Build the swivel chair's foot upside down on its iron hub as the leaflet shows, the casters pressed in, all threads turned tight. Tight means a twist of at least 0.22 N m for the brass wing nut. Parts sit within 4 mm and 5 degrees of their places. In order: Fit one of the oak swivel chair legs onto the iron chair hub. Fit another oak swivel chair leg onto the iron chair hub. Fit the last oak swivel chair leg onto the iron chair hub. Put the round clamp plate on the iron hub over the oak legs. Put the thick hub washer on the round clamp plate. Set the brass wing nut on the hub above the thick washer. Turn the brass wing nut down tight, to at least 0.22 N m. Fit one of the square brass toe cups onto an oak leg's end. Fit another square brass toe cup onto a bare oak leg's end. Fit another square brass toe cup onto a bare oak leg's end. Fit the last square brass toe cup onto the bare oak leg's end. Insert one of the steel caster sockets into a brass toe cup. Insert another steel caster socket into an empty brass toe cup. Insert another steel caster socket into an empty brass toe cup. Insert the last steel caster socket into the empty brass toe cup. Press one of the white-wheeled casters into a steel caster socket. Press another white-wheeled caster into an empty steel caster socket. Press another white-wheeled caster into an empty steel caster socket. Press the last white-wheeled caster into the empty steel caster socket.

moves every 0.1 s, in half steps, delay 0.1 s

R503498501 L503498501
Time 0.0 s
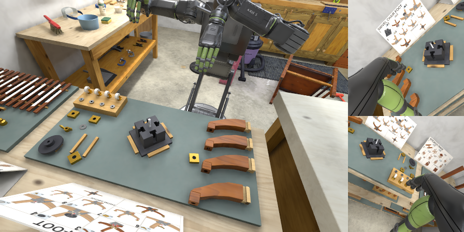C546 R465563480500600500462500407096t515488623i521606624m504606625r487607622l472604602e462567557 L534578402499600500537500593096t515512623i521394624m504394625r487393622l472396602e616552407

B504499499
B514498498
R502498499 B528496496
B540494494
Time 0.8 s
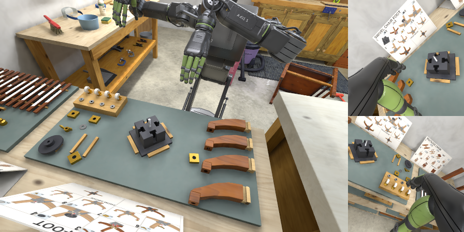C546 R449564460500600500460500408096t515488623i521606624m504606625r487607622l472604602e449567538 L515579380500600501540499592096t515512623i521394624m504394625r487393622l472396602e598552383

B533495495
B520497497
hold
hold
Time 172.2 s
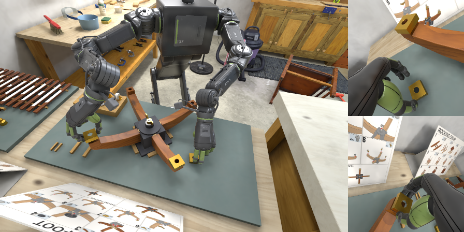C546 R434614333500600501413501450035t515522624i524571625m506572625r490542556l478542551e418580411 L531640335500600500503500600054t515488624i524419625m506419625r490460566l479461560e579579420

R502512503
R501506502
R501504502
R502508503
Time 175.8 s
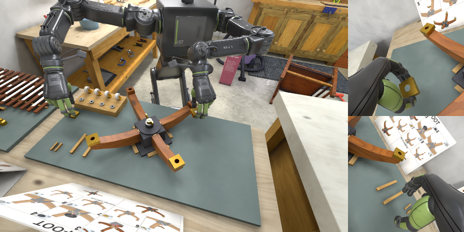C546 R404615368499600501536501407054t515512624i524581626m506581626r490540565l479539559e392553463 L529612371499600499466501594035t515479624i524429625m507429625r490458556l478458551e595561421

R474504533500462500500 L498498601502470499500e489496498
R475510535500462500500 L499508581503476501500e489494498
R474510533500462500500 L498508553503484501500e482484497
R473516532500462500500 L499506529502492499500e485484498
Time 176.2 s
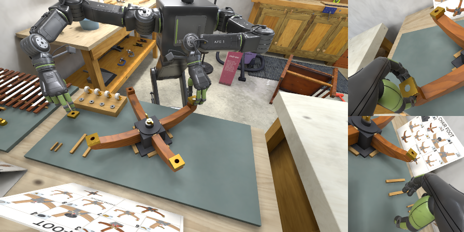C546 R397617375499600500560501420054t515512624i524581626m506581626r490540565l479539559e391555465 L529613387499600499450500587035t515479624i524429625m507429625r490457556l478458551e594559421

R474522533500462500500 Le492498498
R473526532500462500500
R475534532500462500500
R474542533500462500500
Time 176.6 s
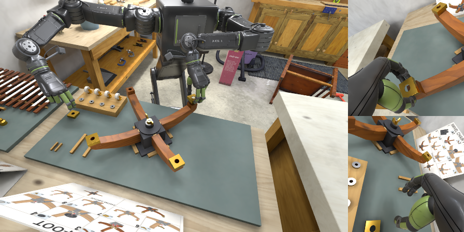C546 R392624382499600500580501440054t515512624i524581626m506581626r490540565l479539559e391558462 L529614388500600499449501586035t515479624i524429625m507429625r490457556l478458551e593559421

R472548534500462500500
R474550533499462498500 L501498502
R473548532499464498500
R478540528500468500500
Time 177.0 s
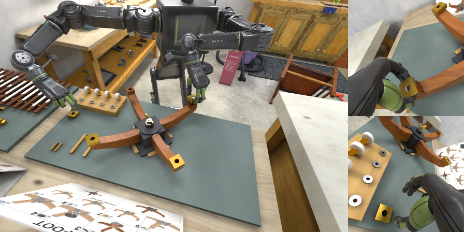C546 R385635389500600500593500464054t515512624i524581626m506581626r490540565l479539559e392561456 L529614388500600500450500586035t515479624i524429625m507429625r490457556l478458551e593559421

R485530521501476502500
R493516512499488503500
R499502506498496501500
hold
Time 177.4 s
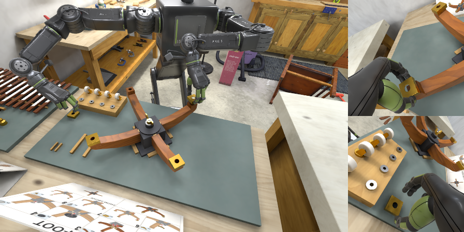C546 R383639391500600500597500475054t515512624i524581626m506581626r490540565l479539559e392563453 L529614388500600500450500586035t515479624i524429625m507429625r490457556l478458551e593559421

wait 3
R503498501 L501498502
L499500503
hold
L501498502
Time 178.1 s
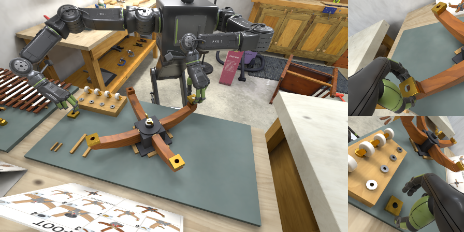C546 R383639391500600500597500475054t515512624i524581626m506581626r490540565l479539559e392563453 L529614388500600500450500586035t515479624i524429625m507429625r490457556l478458551e593559421

hold
hold
L503502501500500504500
L504506500500498507500
L504510500
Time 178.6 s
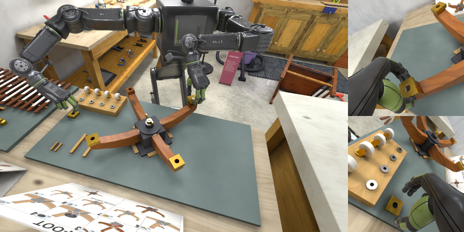C546 R383639391500600500597500475054t515512624i524581626m506581626r490540565l479539559e392563453 L529615388497600500449499586035t515479624i524429625m507429625r490457556l478458551e594560421

L503508501499500503500
R501498502 L500508500
L501506502
L501508502
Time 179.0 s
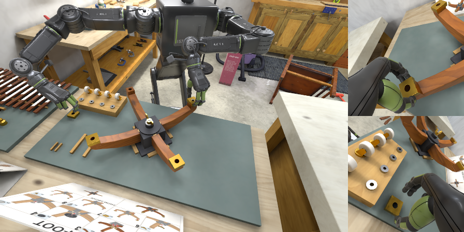C546 R383640391500600500597500475054t515512624i524581626m506581626r490540565l479539559e392563453 L529617387496600500449498586035t515479624i524429625m507429625r490457556l478458551e595562421

L501510502
L502508503
hold
hold
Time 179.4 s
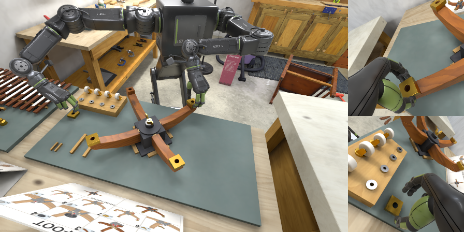C546 R383640391500600500597500475054t515512624i524581626m506581626r490540565l479539559e392563453 L529619388496600500449498586035t515479624i524429625m507429625r490457556l478458551e595563421

hold
R504512507500502500500 L501504502
R505528508 L501508502t502486497i500507498m499507498
R504534507 L501506502t501495500i500502500m500502500
R503530505t500505500i500495500m500495500 L501498502498500501500t500501500i500499500m500499500
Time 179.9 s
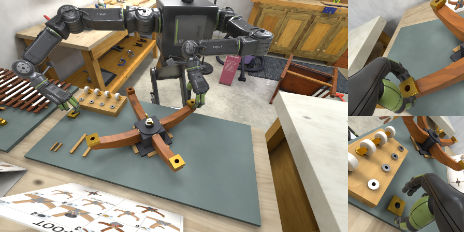C546 R384644392500600500597500474054t515512624i524581626m506581626r490540565l479539559e393564451 L529620388496600500449498586035t516479624i524429625m506429625r490457556l478458551e594564421

R503524505 L506478501t500503500i500497500m500497500
R502520503t500505500i500495500m500495500 L516458499t500505500i500495500m500495500e509470504
R501512502t500504500i500494500m500495500 L546452494t500510500i500489500m500490500r500502504l500502504
Rt500504500i500494500m500495500 L576460489501500497500t500507500i500492500r500501504l500501503
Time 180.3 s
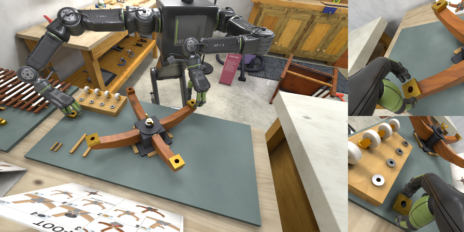C546 R384649392500600500597500474044t515517624i524576626m506576626r490540565l479539559e393565449 L531615387496600499449499586044t515484625i524425625m507425625r490457556l478458551e599559423

Rt500504500i500494500m500494500 L594474488r500502507l501502506
Rt500504500i500494500m500494500 L598486487501500497500r500500504
Rt500501500i500498500m500499500 L599492484501500497500t500499500r500500503l500500503
Rt501508499i499496499m500497499r500500499l500500499 L597496485501500497500r500500502l500500502e569492541
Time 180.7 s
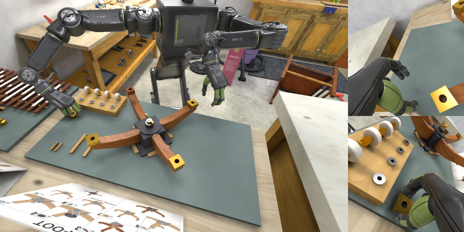C546 R384650392500600500597500474037t515518625i524570626m506570626r490540565l479539559e393565449 L551610384498600499449499586057t515489625i524418625m507417625r490459563l479461557e616557430

R501494502t501516497i499494498m500495497r500500497l500500497 L597498485501500497500r500500502
R502490503t502519496i499492498m500492497l501500497 L596498486501500497500
R505470504t501518496r500500497 L579498490r500500501l501500501
R509448504498498501500t501519496i499490498m499491498r500500497l501501498 L558500494r500501501
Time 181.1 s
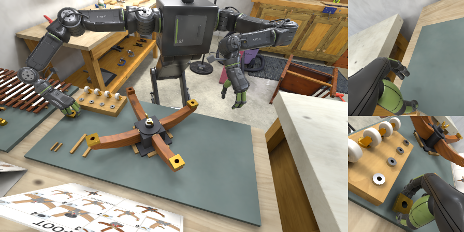C546 R384649392500600500597500474035t515520624i524570626m507570625r491540563l479539557e393564450 L572610380499600500449500586056t515488625i524418625m507417625r490459565l478461559e629557440

R524426508498492501500t501518496m499491497l500500498 L531498497
R541410512500488500500r500500497l500500498
R551404513500484500500l500500498
R554404513500482500500r499501497l500501498
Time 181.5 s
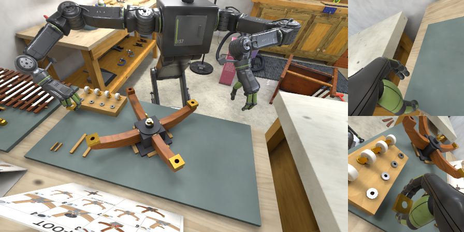C546 R390632394499600499598500481035t515520624i524570626m506570625r491540560l479539554e391559460 L577610379499600500449500586056t515488625i524418625m507417625r490460566l479461559e631558442

R565410516500480500500e498490530
R574420519502476499500e499496524
R588442522502472499500r500501499l500501498
R598462523500468500500
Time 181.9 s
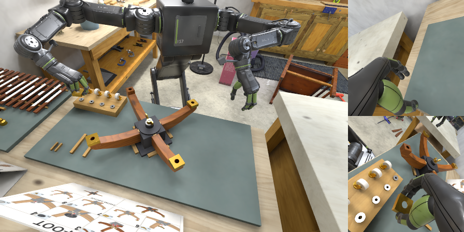C546 R405615397499600499600501497035t515520624i524570626m506570625r490540557l479540553e391557466 L577610379500600500449500586056t515488625i524418625m507417625r490460566l479461559e631557442

R604482526500466500500
R607494527501466497500r500502499
R607498527501466497500
R605498528501466497500
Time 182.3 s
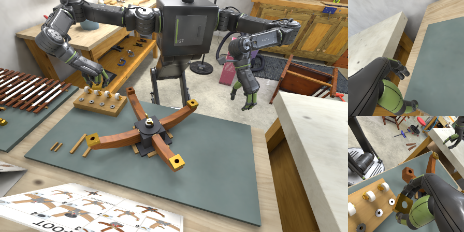C546 R427612402499600499598501522035t515520624i524570626m506570625r490542556l478541551e391557464 L577610379500600500449500586056t515488625i524418625m507417625r490460566l479461559e631557442

R605498528502466499500
R602498525500466500500
R579502521499474498500
R555508515501484497500
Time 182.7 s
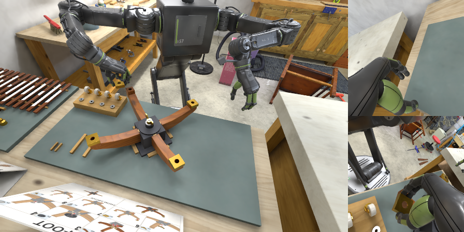C546 R449612407499600499589501546035t515520624i524570626m506570625r490543556l478541551e392560454 L577610379500600500449500586056t515488625i524418625m507417625r490460566l479461559e631557442

R527506509501492497500
hold
hold
hold
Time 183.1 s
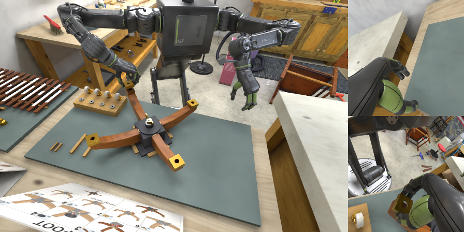C546 R454613408501600500586500551035t515520624i524570626m506570625r490543556l478541551e393561452 L577610379500600500449500586056t515488625i524418625m507417625r490460566l479461559e631557442

R505506497498502501500
R510514494498504504500
R508514497
R503508501
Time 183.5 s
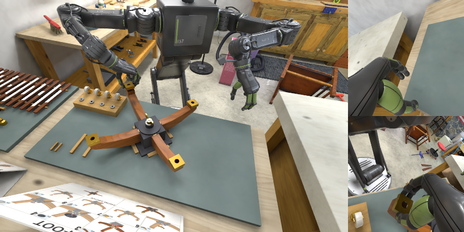C546 R455616407499600499587501549035t515520624i524570626m506570625r490543556l478541551e393561451 L577610379500600500449500586056t515488625i524418625m507417625r490460566l479461559e631557442

R501508502
R501510502
R501506502
hold
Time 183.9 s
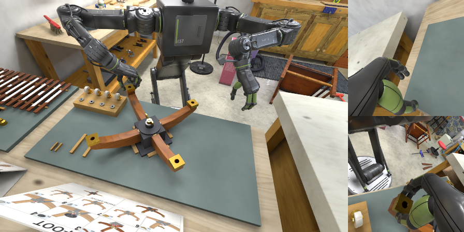C546 R455618407499600499587501549035t515520624i524570626m506570625r490543556l478541551e393561451 L577610379500600500449500586056t515488625i524418625m507417625r490460566l479461559e631557442

hold
R502508503496502500500
R502512503492502503500t501514498i499493499m500494499
R500510504t500505500i500498500m500498500
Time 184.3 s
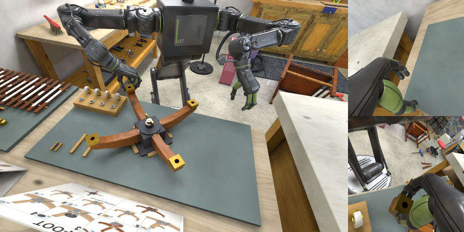C546 R455619407499600496588503548035t515519624i524570626m506570625r490543556l478541551e393561452 L577610379500600500449500586056t515488625i524418625m507417625r490460566l479461559e631557442

Rt500499500i500501500m500501500
Rt500497500i500503500m500503500
Rt500496499i500505499m500505499 L502498503
Rt500491500i500512500m500511500r500500503l500500503
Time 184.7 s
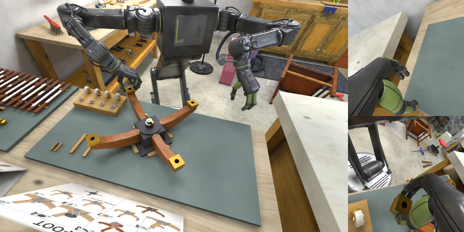C546 R455620407498600495588504548042t515516624i524573626m506573625r490543556l478541551e393561452 L577610379500600500449500586056t515488625i524418625m507417625r490460566l479461559e631557442

Rt500494500i500510500m500509500r500499504l500499503
Rt500497500i500506500r500498507l501498506
Rl500499504
Rr500500503l500500503
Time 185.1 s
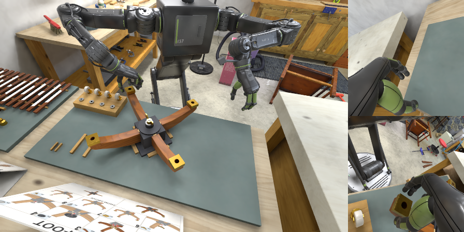C546 R455620407498600495588504548056t515511624i524582626m506582625r490541563l479539556e393561452 L577610379500600500449500586056t515488625i524418625m507417625r490460566l479461559e631557442

R501496502r500500502l500500502
R501486502r500500502l501499502
R501476502l500500502
R502474503r500499501l500500501
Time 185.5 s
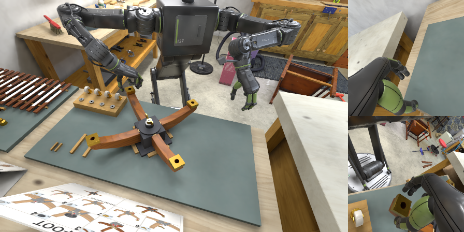C546 R455617407498600495587504548056t515511624i524582626m506582625r490541565l479539559e393561452 L577610379500600500449500586056t515488625i524418625m507417625r490460566l479461559e631557442

R502476503r500499501
R501484502
R501492502
hold
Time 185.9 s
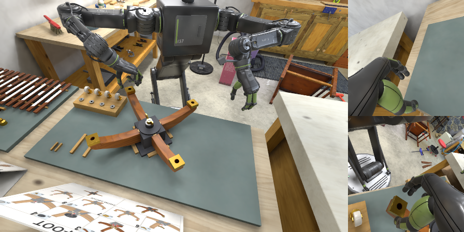C546 R455614407498600495588504548056t515511624i524582626m506582625r490540566l478539559e393561453 L577610379500600500449500586056t515488625i524418625m507417625r490460566l479461559e631557442

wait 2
Rt500498501i499504501m500495499
Rt500491501i496511501m499482489
Rt501483500i494518499m499468472
Rt500481498i493518497m500468460
Rt500486497m502481463
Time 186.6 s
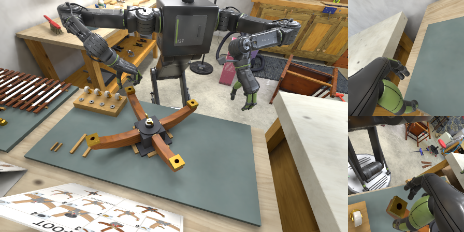C546 R455614407498600495588504548063t515498625i519597626m504555605r490540566l478539559e393561453 L577610379500600500449500586056t515488625i524418625m507417625r490460566l479461559e631557442

Rt500492498
Rm500499491
Rm500500497
hold
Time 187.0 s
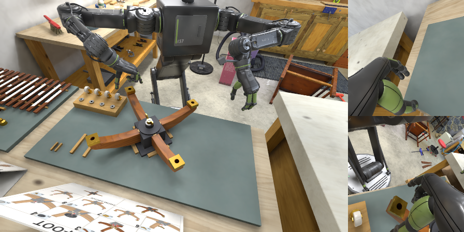C546 R455614407498600495588504548072t515487623i516605624m506543575r490540566l478539559e393561453 L577610379500600500449500586056t515488625i524418625m507417625r490460566l479461559e631557442

R494496502500502500500t500516502i499485501
R473488503500508500500t500517500i499482497
R453482504500514500500t500516497i500484494
R438480504500518500500t500510490i501486483e495488548
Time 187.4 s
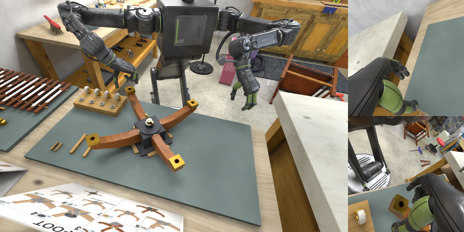C546 R449612407498600496590504543046t515504623i515587621m506543575r490540566l478539559e392559458 L577610379500600500449500586056t515488625i524418625m507417625r490460566l479461559e631557442

R436482503502518499500t501512484i501489486e495492548
R434486504502518499500t501510486i501490491
R434490504500520500500t501512492i501497498
R434492504500520500500t500503497i501495500
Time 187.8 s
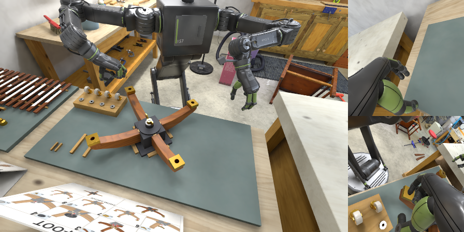C546 R435610408499600497595502530026t516518607i516574608m506543575r490540566l478539559e391556468 L577610379500600500449500586056t515488625i524418625m507417625r490460566l479461559e631557442

R433494502502520499500t500505499
R433496502503518501500
R433498502501518502500t500502500
R434502504500520500500i500497499m500500499
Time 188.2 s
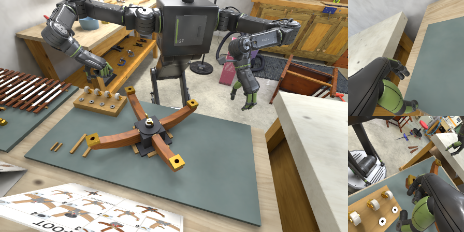C546 R420609408499600498599501516020t516522606i517571608m506543575r490540566l478539559e391554474 L577610379500600500449500586056t515488625i524418625m507417625r490460566l479461559e631557442

R436510503500520500500t500499500i499500500
R437518502500518500500t501501500i500501500
R440526503500516500500
R446536504503516501500t500501500
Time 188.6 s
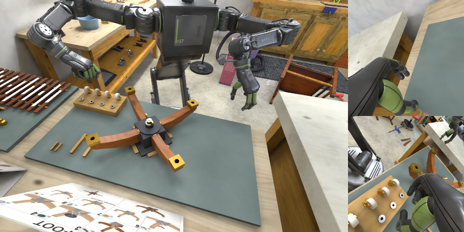C546 R406613409500600498600500502019t517523606i517571608m506543574r490540566l478539559e392554477 L577610379500600500449500586056t515488625i524418625m507417625r490460566l479461559e631557442

R452544502503514501500
R459550502500512500500
R463554502498512501500
R466554503500510500500
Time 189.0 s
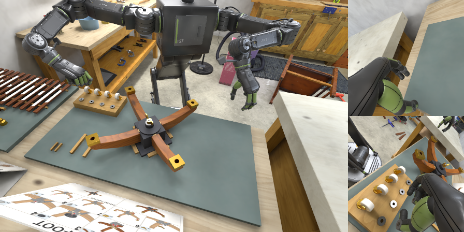C546 R396625409500600499600500492019t517523606i517571608m506543574r490540566l478539559e391555475 L577610379500600500449500586056t515488625i524418625m507417625r490460566l479461559e631557442

R466552503500510500500
R469548500500510500500
R477538501
R489518502499502503500
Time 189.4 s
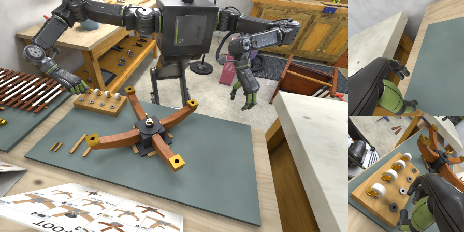C546 R389635409501600500599499486019t517523606i517571608m506543574r490540566l478539559e391558470 L577610379500600500449500586056t515488625i524418625m507417625r490460566l479461559e631557442

R499502503499502503500
hold
R501496502500500500500
hold
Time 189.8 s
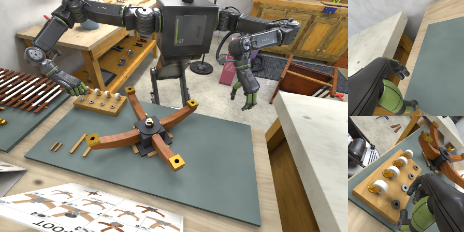C546 R389636410500600500599500485019t517523606i517571608m506543574r490540566l478539559e391558471 L577610379500600500449500586056t515488625i524418625m507417625r490460566l479461559e631557442

hold
R503514505
R504530507
R504534507
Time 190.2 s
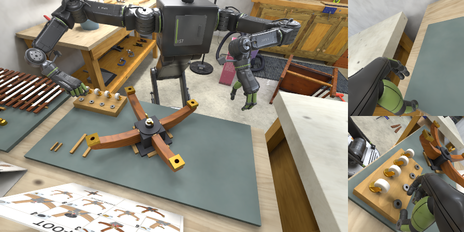C546 R389639410500600500599500486019t517523606i517571608m506543574r490540566l478539559e391558470 L577610379500600500449500586056t515488625i524418625m507417625r490460566l479461559e631557442

R503532505t501505500i500495500
R502528503
R501522502i501495500
R501512502i500495500
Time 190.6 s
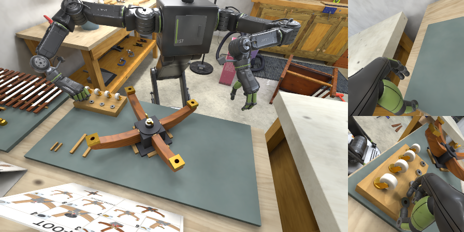C546 R389646411500600500599500486013t517527606i517566608m506543574r490540566l478539559e391560467 L577610379500600500449500586056t515488625i524418625m507417625r490460566l479461559e631557442

Rt500501500i501495500
Rt500502500i500495500
R501498502t500499500i500499500
Rt501511495i502489494m500500499r500500499l501500499
Rt503523487i505479486m500500497r500500497l501500497
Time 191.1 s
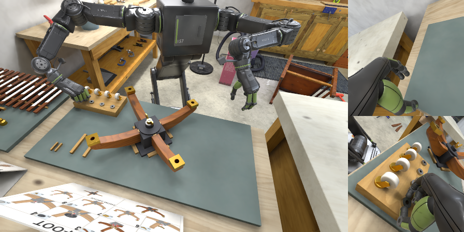C546 R389646411500600500599500486010t517528607i518563608m506543574r490540566l478539559e391560467 L577610379500600500449500586056t515488625i524418625m507417625r490460566l479461559e631557442

Rt504531481i507473478m500500497
R501492502t502528483i506474480m500500497r500500497
R501472502t502525485i506474482m500500497r500500497l501501498
R503452501t501521488i505477486m500500497l501501498
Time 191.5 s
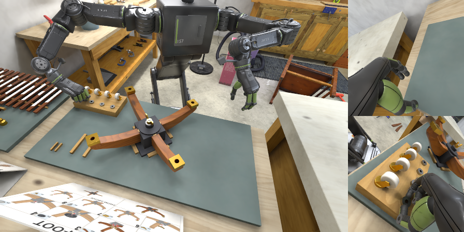C546 R389646411500600500599500486007t519531606i518563608m506543570r490540562l479539556e391559468 L577610379500600500449500586056t515488625i524418625m507417625r490460566l479461559e631558442

R503438501t500517491i504480489m500500497r500500497l500500498
R507434496t499513492i503483490m500500497r500500497l500500498
R521440473500504500500t499515491i504482488m500500497l500500498
R533452448500506500500t500519489i502479486m500500497r500501497l500501498
